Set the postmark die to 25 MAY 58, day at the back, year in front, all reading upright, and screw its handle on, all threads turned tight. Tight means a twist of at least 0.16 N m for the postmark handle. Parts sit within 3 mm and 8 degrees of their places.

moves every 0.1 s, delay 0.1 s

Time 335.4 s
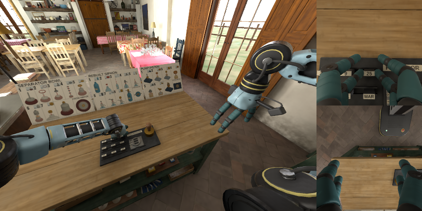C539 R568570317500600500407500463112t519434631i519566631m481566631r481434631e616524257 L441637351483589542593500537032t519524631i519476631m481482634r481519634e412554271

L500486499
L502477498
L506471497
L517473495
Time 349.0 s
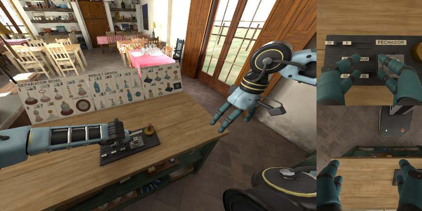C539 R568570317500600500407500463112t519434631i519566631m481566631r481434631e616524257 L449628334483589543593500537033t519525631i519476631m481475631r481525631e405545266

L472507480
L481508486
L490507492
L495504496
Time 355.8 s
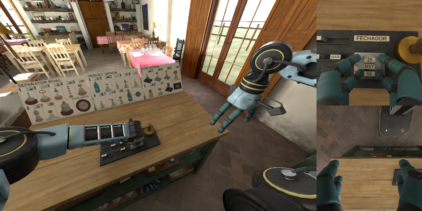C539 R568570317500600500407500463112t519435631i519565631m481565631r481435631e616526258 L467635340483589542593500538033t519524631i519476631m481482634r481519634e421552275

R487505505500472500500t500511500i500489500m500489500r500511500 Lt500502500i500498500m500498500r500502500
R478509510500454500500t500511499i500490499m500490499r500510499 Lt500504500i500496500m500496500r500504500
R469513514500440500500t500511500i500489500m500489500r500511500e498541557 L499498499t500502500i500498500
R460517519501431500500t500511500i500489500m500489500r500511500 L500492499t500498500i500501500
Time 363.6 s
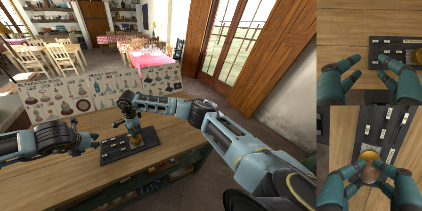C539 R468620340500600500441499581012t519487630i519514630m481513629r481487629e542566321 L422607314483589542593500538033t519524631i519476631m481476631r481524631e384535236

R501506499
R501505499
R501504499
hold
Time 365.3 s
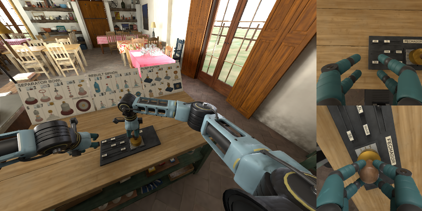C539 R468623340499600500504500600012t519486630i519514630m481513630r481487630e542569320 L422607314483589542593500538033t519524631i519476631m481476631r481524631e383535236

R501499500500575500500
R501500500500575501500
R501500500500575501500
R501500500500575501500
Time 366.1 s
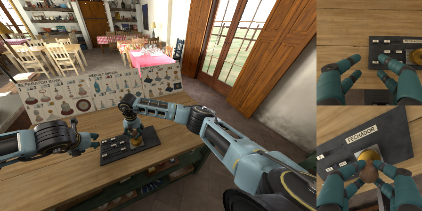C539 R468623340499600500599501488011t519486630i519514630m481513630r481487630e542573319 L422607314483589542593500538033t519524631i519476631m481476631r481524631e384535236

R501500500500575500500
R501500500500575500500
R501500500500575500500
R501500500500575500500
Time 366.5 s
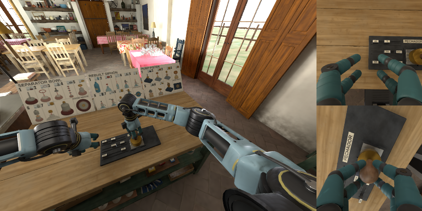C539 R468624340499600500558501419011t519487630i519514630m481513630r481487630e542575318 L422607314483589542593500538033t519524631i519476631m481476631r481524631e384535236

R501500500500576500500i501483492m501487494r501513494
R501500500500576500500i501483492m501487494r501513494
R502500500500575501500i501483492m501487494r501513494
R502500500500575501500i501483492m501487494r501513494
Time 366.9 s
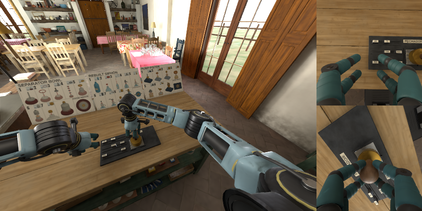C539 R468624341500600501479501402011t519487630i519514630m481513630r481487630e541578317 L422607314483589542593500538033t519524631i519476631m481476631r481524631e384535236

R502500499500569501500i501483492m501487495r501513495
R501500499499557500500i501483492m501487495r501513495
R501500499499541500500i501483492m501487495r501513495
Ri501483492m501487494r501513494
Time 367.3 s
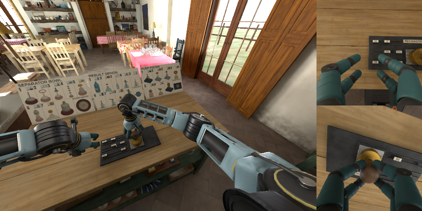C539 R468624340500600501417500445011t519487630i519514630m481513630r481487630e540580316 L422607314483589542593500538033t519524631i519476631m481476631r481524631e384535236

Ri501483492m501487494r501513494
Ri501483492m501487494r501513494
Ri501483492m502487495r502513495
Ri502483492m502487495r502513495
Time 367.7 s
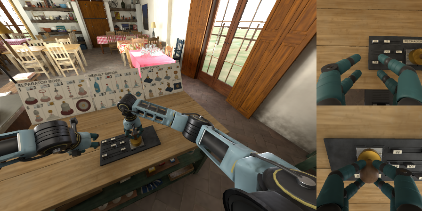C539 R468624340500600500408500462011t519487630i519514630m481513630r481487630e539581315 L422607314483589542593500538033t519524631i519476631m481476631r481524631e384535236

R501499499i502483492m502487495r502513495
Ri502483492m502487494r502513494
Ri502483492m502487494r502513494
Ri502483492m502487494r502513494
Ri502483492m502487495r502513495
Ri502483492m502488495r502513495
Ri502483492m502488495r502513495
Ri502483491m502487494r502513494
Ri502484493m502488495r502512495
Rt499504499i501492497m501494498r501506498
R501500499t500499500i500501500m500501500r500499500
Rt500498500i500502500m500502500r500498500
Rt500496500i500504500m500504500r500496500
R501501499500493500500t500493500i500507500m500507500r500493500
R501500499500482500500t499492501i500508501m500509501r500491501
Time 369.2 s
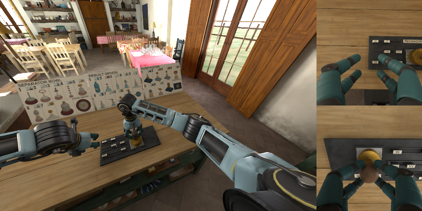C539 R468624340500600500408500462017t519484630i519517630m481515630r481484630e539581315 L422607314483589542593500538033t519524631i519476631m481476631r481524631e384535236

R502500500500465500500i500505501
R502499500500449500500t500498501m500503501r500497501
R501499499501438500500
R501499499501432500500
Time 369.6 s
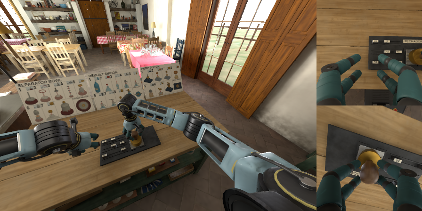C539 R468624340500600500423500436031t519476631i519523631m481523631r481477631e540580316 L422607314483589542593500538033t519524631i519476631m481476631r481524631e384535236

R501499499500430500500
R501499499500429500500
R501499500500429500500
R501499499500429500500
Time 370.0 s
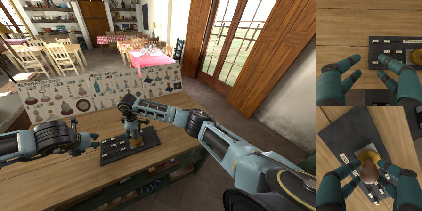C539 R468624340500600500498500400031t519477631i519523631m481523631r481477631e541577318 L422607314483589542593500538033t519524631i519476631m481476631r481524631e384535236

R501500499500429500500
R501499499501428500500
R501500499501428500500
R501499499501428500500
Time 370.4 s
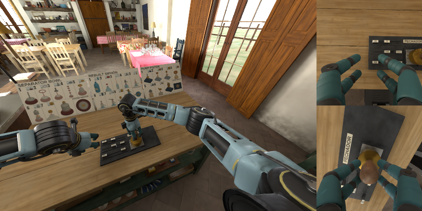C539 R468624340500600500562500422031t519477631i519523631m481523631r481477631e542573319 L422607314483589542593500538033t519524631i519476631m481476631r481524631e384535236

R501499499500429500500
R501499500500429500500
R501499500500429500500
R502499500501429500500
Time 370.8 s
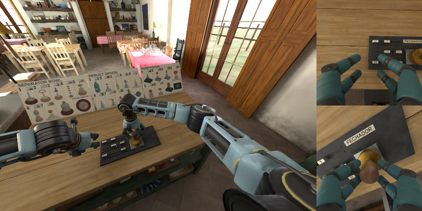C539 R468624340500600500600500499031t519477631i519523631m481523631r481477631e542571319 L422607314483589542593500538033t519524631i519476631m481476631r481524631e384535236

R501499499501429500500
R501499499501429500500e499497501
R501499499500428500500
R501500499500428499500
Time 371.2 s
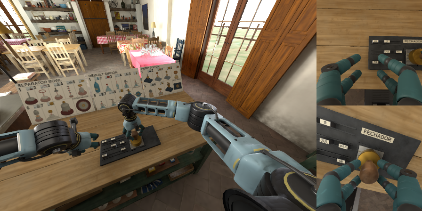C539 R468624340499600501571500570031t519477631i519523631m481523631r481477631e542569320 L422607314483589542593500538033t519524631i519476631m481476631r481524631e384535236

R501500499500428499500
R501500499500429500500
R501499500500434500500
R501499499500442500500
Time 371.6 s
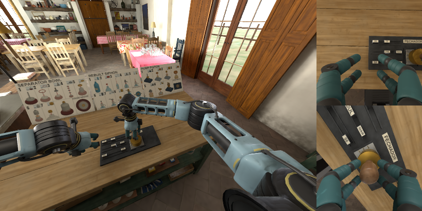C539 R468624340500600501500499600031t519477631i519523631m481523631r481477631e542567320 L422607314483589542593500538033t519524631i519476631m481476631r481524631e384535236

R501499499500457500500
R501499499500475500500
hold
hold
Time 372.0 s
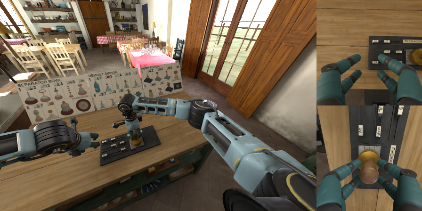C539 R468624340500600500456499590031t519477631i519523631m481523631r481477631e542566321 L422607314483589542593500538033t519524631i519476631m481476631r481524631e384535236

hold
hold
Rt500506500i500495500m500495500r500505500
hold
Rt500506500i500495500m500495500r500505500
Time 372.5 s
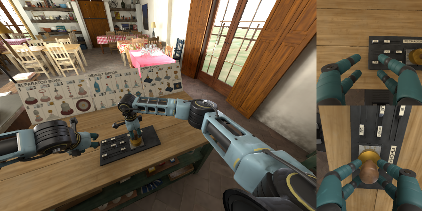C539 R468624340500600500455500589026t519480631i519521631m481521631r481479631e542566321 L422607314483589542593500538033t519524631i519476631m481476631r481524631e384535236

R501500499500501500500t500505500i500495500m500495500r500505500
R501500499500504500500t500502499i500498499m500498499r500502499
R501500500500509500500t500505498i500493498m500494498r500507498
R501499500500523500500t500508497i500488496m500488496r500512496
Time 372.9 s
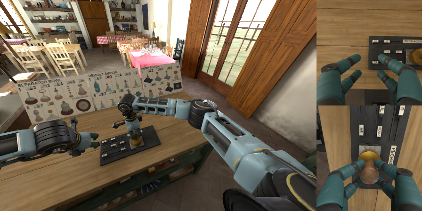C539 R468624340500600500457500590017t519484631i519517631m481517631r481483631e542566321 L422607314483589542593500538033t519524631i519476631m481476631r481524631e384535236

R501499500500537500500t500509497i500487495m500487495r500513495
R501499499500552501500
R501499499500562501500t499507497
R501499499500567501500t499508497i500488495m500487495r500513495
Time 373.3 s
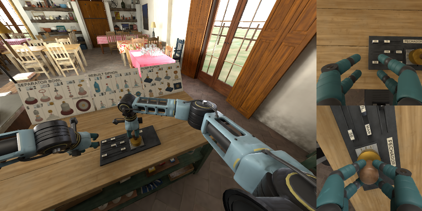C539 R468624340500600500497500600011t519487630i519514630m481514630r481486630e542566320 L422607314483589542593500538033t519524631i519476631m481476631r481524631e384535236

R501499499500570500500t499509496i500486494m500486494r500515493
R501499499500570500500t499510496i500485493m500485493r500516493
R501499499500570500500e498509497
R501499499500570500500
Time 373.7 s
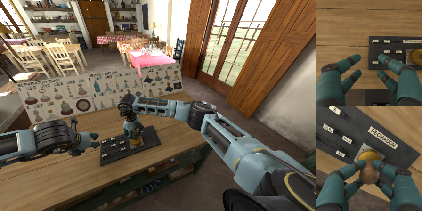C539 R468624340500600500567500575010t519487630i519513630m481513630r481486630e542568320 L422607314483589542593500538033t519524631i519476631m481476631r481524631e384535236

R501499499500571500500
R501499499500571500500
R501499499500571501500
R501499500500570500500
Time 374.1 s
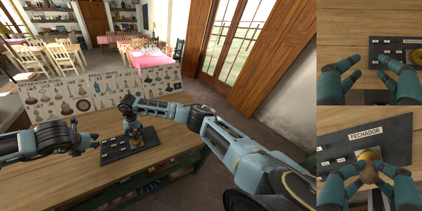C539 R468624340500600500600500506010t519487630i519513630m481513630r481486630e542571319 L423607314483589542593500538033t519524631i519476631m481476631r481524631e384535236

R501499500500570500500
R501499500500570500500
R501499499500570500500
R501499499500571500500
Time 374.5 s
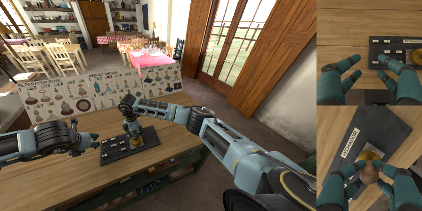C539 R468625340500600500576500435010t519487630i519513630m481513630r481487630e542573319 L422607314483589542593500538033t519524631i519476631m481476631r481524631e384535236

R501499500500571500500
R501499500500571500500
R501499500500570501500
R501499499500570501500e495511496
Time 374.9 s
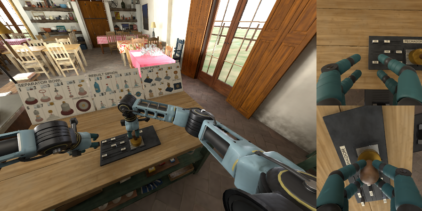C539 R468625340500600500518500402010t519487630i519513630m481514630r481487630e541575318 L422607314483589542593500538033t519524631i519476631m481476631r481524631e384535236

R501499499500570501500
R501499500500570500500
R501499499500569500500
R501499499500563500500
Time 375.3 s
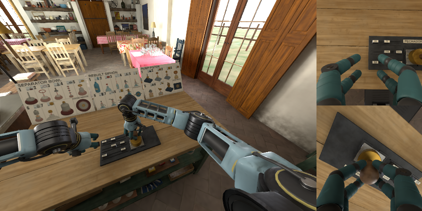C539 R468624340500600500436500423010t519487630i519513630m481514630r481487630e541579317 L422607314483589542593500538033t519524631i519476631m481476631r481524631e384535236

R501499499500553501500
R501499500500536501500
hold
hold
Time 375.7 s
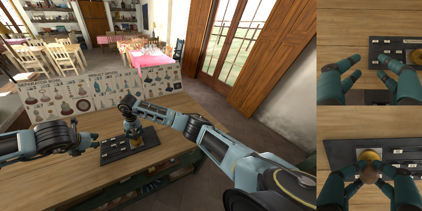C539 R468624340500600501406500465010t519487630i519513630m481514630r481487630e540581315 L422607314483589542593500538033t519524631i519476631m481476631r481524631e384535236

R501498500500502500500t499505498i500491496m500490496r500510496
hold
Rt499506498i500489496m500488496r500512495
Rt500503499i500494498m500494498r500506498
Rt500501500i500499500m500499500r500501500
Rt500498500i500502500m500502500r500498500
R501499499500499500500t500496500i500504500m500504500r500496500
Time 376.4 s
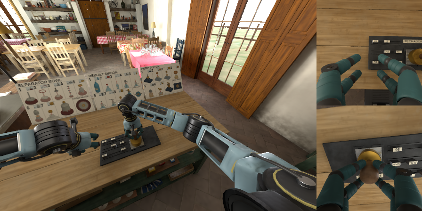C539 R468624340500600500404500472012t519487630i519514630m481514630r481486630e540581315 L422607314483589542593500538033t519524631i519476631m481476631r481524631e384535236

R501499499500493500500t499492500i500507500m500507500r500493500
R501500499500483500500t499491500i500508500m500508500r500492500
R501500499500468500500m500505500
R501500499500452500500t500498500i500502500r500497500
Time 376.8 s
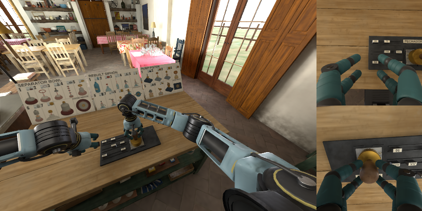C539 R468624340500600500406500465026t519479630i519521630m481521631r481480631e540581315 L422607314483589542593500538033t519524631i519476631m481476631r481524631e384535236

R501499499500440500500t500500501
R501499499501434500500
R501499499501432500500
R501499499501431500500i500500501
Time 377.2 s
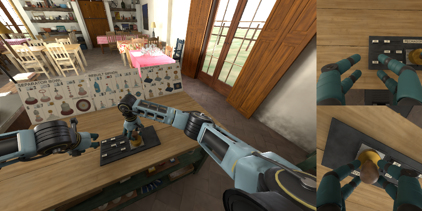C539 R468624340499600500441500419031t519476631i519523631m481523631r481477631e541578317 L422607314483589542593500538033t519524631i519476631m481476631r481524631e384535236

R502499500500431499500
R501499500500431499500
R501500499500431499500
R501499499500431500500e500494502
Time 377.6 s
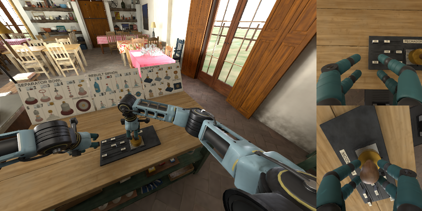C539 R468624340500600500513500401031t519477631i519523631m481523631r481477631e541575318 L422607314483589542593500538033t519524631i519476631m481476631r481524631e384535236

R501499499500431500500
R501499499500431500500
R501499499501430500500
R501499499501430500500
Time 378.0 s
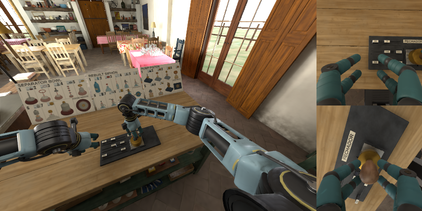C539 R468624340500600500578500437031t519477631i519523631m481523631r481477631e542573319 L422607314483589542593500538033t519524631i519476631m481476631r481524631e384535236

R501500499500430500500
R501499499500431500500
R501499500500431500500
R501499500500431500500
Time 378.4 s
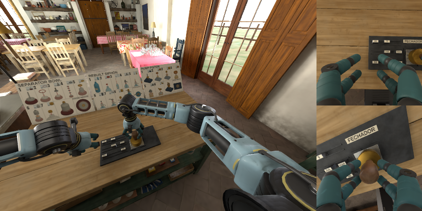C539 R468624340500600500600500509031t519477631i519523631m481523631r481477631e542570320 L422607314483589542593500538033t519524631i519476631m481476631r481524631e384535236

R501500499500431500500
R502499499500431500500
R502500499500431500500
R501499500500431500500
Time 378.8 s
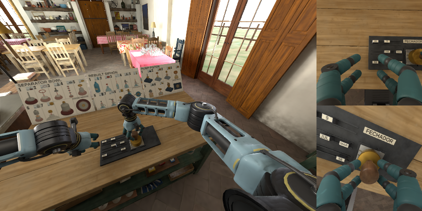C539 R468624340500600500566500575031t519477631i519523631m481523631r481477631e542568320 L422607314483589542593500538033t519524631i519476631m481476631r481524631e384535236

R501499500500431500500
R501499499500431500500
R501499499500435500500
R501499499501442500500
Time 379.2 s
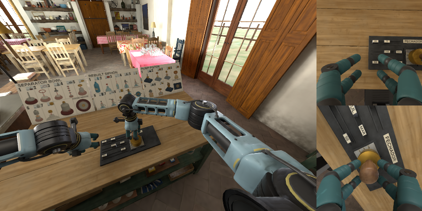C539 R468624340500600500496500600031t519477631i519523631m481523631r481477631e542566321 L422607314483589542593500538033t519524631i519476631m481476631r481524631e384535236

R501499499500456500500
R501500499500473500500
hold
hold
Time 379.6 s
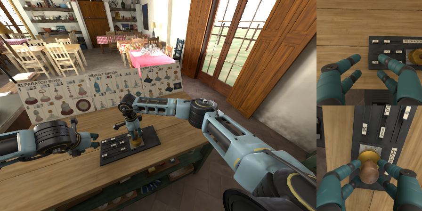C539 R468624340500600500445499583031t519477631i519523631m481523631r481477631e542565321 L422607314483589542593500538033t519524631i519476631m481476631r481524631e384535236

hold
R501499499
Rt500506500i500494500m500495501r500505501
Rm500491501r500509501
Rt500506499i500494499m500496500r500504500
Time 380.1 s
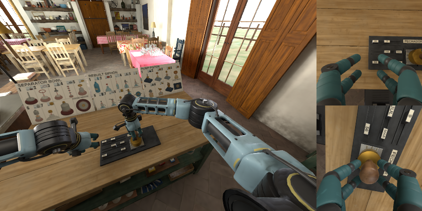C539 R468624340500600500441500581028t519478631i519522631m481522631r481477631e542565321 L422607314483589542593500538033t519524631i519476631m481476631r481524631e384535236

Rt500505500i500494500m500495500r500506500
R501499499500501500500t500504499i500494498m500494498r500506498
R501500499500504500500t500507497i500489496m500489496r500511496
R501500500500509500500t500509496i500487494m500487494r500513494
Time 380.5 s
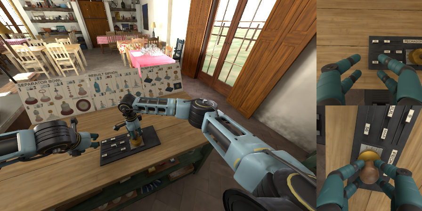C539 R468624340500600500442500581016t519484631i519516631m481516631r481484631e542565321 L422607314483589542593500538033t519524631i519476631m481476631r481524631e384535236

R501499499500523500500m500488495r500512495
R501499499500538500500t500506498r500511496e499507498
R501499499500553500500i500489496m500490496
R501499499500563501500t499507498i500488496m500489496
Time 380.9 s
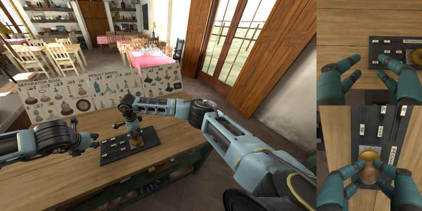C539 R468624340500600500459500591012t519486630i519514630m481514630r481486630e542566321 L422607314483589542593500538033t519524631i519476631m481476631r481524631e384535236

R501499499500569501500t499508497i500486494m500487495r500513494
R501499499500572501500t499509496i500485493m500485494r500515493
R501499499500573500500t500510496i500484493m500484493r500516493
R501499499500573500500
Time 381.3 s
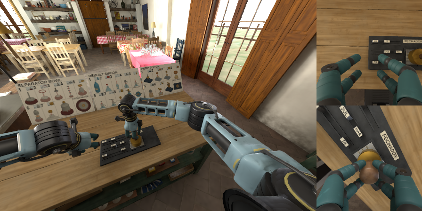C539 R468625340499600500520500598011t519486630i519514630m481513630r481486630e542568320 L422607314483589542593500538033t519524631i519476631m481476631r481524631e384535236

R501499499500573500500
R501499499500573500500
R501499500500573500500
R501499500500573500500
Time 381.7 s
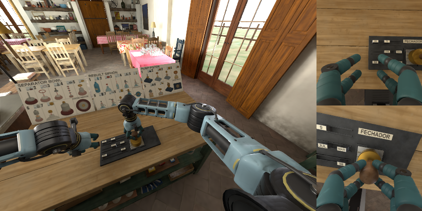C539 R468625340500600500589500545010t519487630i519513630m481513630r481487630e542570320 L422607314483589542593500538033t519524631i519476631m481476631r481524631e384535236

R501499500500573500500
R501499500500573500500
R501499500500573500500
R501499500500573500500
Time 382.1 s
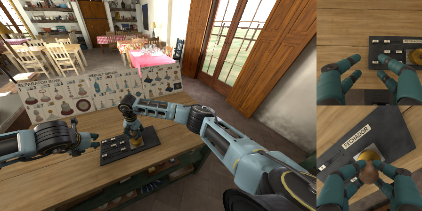C539 R468625340500600500597500477010t519487630i519513630m481513630r481487630e542572319 L422607314483589542593500538033t519524631i519476631m481476631r481524631e384535236

R501499500500573500500e497510496
R501499500500573500500
R501499499500573501500
R501499499500573501500
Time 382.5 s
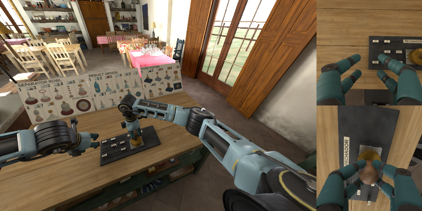C539 R468625340500600500542500409010t519487630i519513630m481513630r481487630e541575318 L422607314483589542593500538033t519524631i519476631m481476631r481524631e384535236

R501499499500573500500
R501499500500573500500
R501499500500573500500
R502499499500571500500
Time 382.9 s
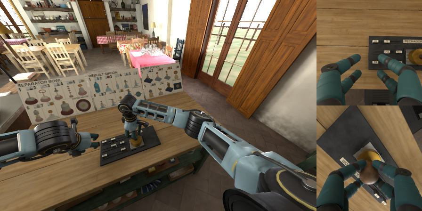C539 R468625340500600500463500407010t520487630i519513630m481513630r481487630e541578317 L422607314483589542593500538033t519524631i519476631m481476631r481524631e384535236

R502499499500564501500
R501499499500554501500
R501499499500536501500
hold
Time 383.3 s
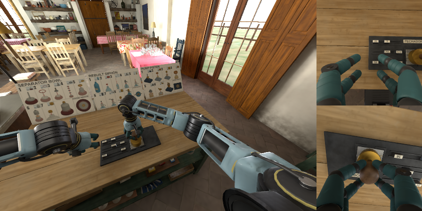C539 R468625340500600501411500455010t520487630i519513630m481513630r481487630e540580316 L423607314483589542593500538033t519524631i519476631m481476631r481524631e384535236

R501499499500508500500t499507497i501487494m501488495r501513494
Rt499505498i501489496m501490496r501510496
Ri501489496m501490496r501510496
Ri501489496m501490496r501511496
